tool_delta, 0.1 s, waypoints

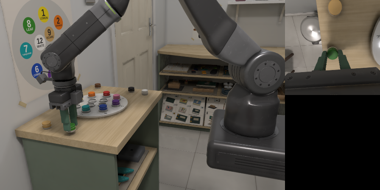R -237 350 708, 0 100 0, 30 0 95, 28. Base. Camera 383, -1 34 94, 100 3 0

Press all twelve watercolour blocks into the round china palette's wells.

R505509474500501500472 B500500500
